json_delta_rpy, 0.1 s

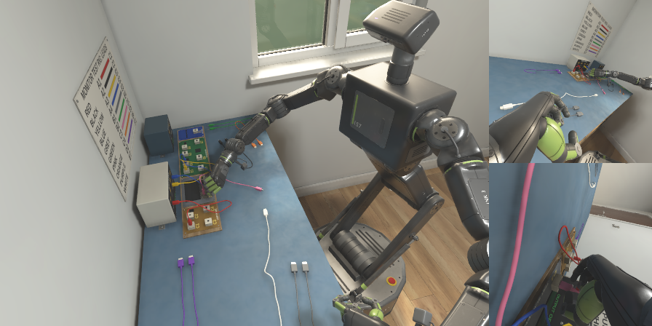R 633 -285 47, 85 -20 -48, 24 97 1, 9, tips 18 30 106, 18 64 108, 6 43 74, -10 41 66, -21 39 59. L 442 364 136, -50 -71 -50, -82 57 0, 16, tips 17 -25 106, 17 -68 108, 6 -44 74, -10 -40 66, -22 -39 60. Base. Camera 787 587 898, -28 -71 -65, -90 43 -9

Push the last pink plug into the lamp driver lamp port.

{"right": {"position": {"x": -3.5, "y": 0.9, "z": 3.1}}, "left": {"grip": 0.17}}
